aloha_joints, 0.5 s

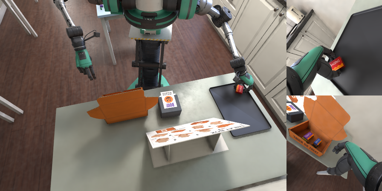R joints 43 99 -46 132 79 -44 19, 399 -289 224, 2 1 -100, 92 39 2, 62, tips 15 8 125, 23 85 126, 6 86 125, -10 40 66, -22 39 60. L joints -37 48 30 103 19 -67 74, 283 620 19, 0 1 -100, -30 -95 -1, 37, tips 15 -16 124, 24 -69 126, 7 -69 125, -10 -41 66, -21 -39 59. Torso joints 318. Base. Camera 935 91 927, -51 -9 -86, -12 99 -4
[-0.649, 0.833, 0.518, 1.794, 0.326, -1.161, 1.287, 0.39, 0.015, -0.016, 0.124, 0.024, -0.069, 0.126, 0.007, -0.069, 0.125, -0.010, -0.041, 0.066, -0.021, -0.039, 0.059, 0.742, 1.721, -0.808, 2.309, 1.375, -0.769, 0.329, 0.65, 0.015, 0.008, 0.125, 0.023, 0.085, 0.126, 0.006, 0.086, 0.125, -0.010, 0.040, 0.066, -0.022, 0.039, 0.060, 0.318, 0.000, 0.000, 0.000]

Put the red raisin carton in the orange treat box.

[-0.704, 0.833, 0.649, 1.909, 0.400, -1.262, 1.220, 0.22, 0.016, -0.031, 0.122, 0.023, -0.062, 0.124, 0.006, -0.063, 0.123, -0.010, -0.041, 0.060, -0.021, -0.039, 0.054, 0.743, 1.725, -0.810, 2.309, 1.379, -0.764, 0.326, 0.65, 0.015, 0.009, 0.125, 0.023, 0.086, 0.126, 0.006, 0.086, 0.126, -0.010, 0.040, 0.066, -0.021, 0.040, 0.059, 0.318, 0.000, 0.000, 0.000]
